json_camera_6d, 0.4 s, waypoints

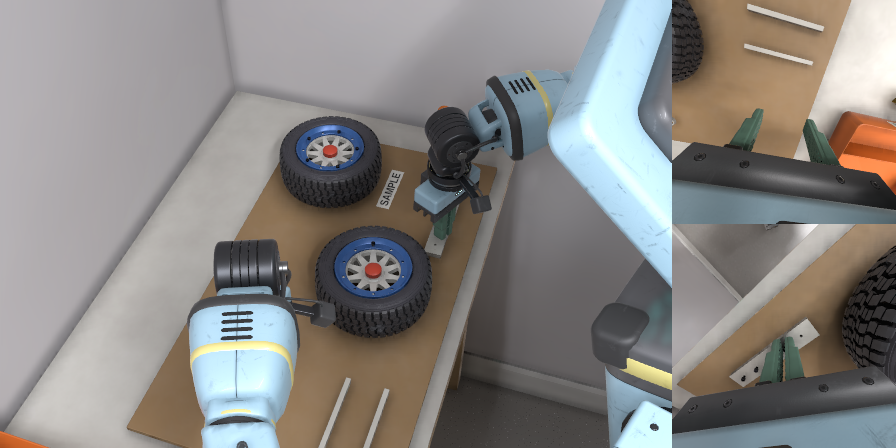R 184 9 1399, 3 68 73, -72 53 -46, 5. L -93 194 1089, 4 68 73, -33 70 -63, 57. Base. Camera 1078, -4 -68 -74
{"right": {"position": [0.184, 0.009, 1.399], "rotation": [0.697, 0.511, -0.503, -0.716, 0.526, -0.459], "gripper": 0.005}, "left": {"position": [-0.093, 0.194, 1.089], "rotation": [0.942, 0.219, -0.254, -0.333, 0.699, -0.632], "gripper": 0.057}, "base": [0.000, 0.000, 0.000]}

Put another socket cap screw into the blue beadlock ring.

{"right": {"position": [0.171, -0.028, 1.350], "rotation": [0.718, 0.496, -0.488, -0.696, 0.542, -0.471], "gripper": 0.000}, "left": {"position": [-0.093, 0.194, 1.089], "rotation": [0.942, 0.219, -0.254, -0.333, 0.699, -0.632], "gripper": 0.057}, "base": [0.000, 0.000, 0.000]}
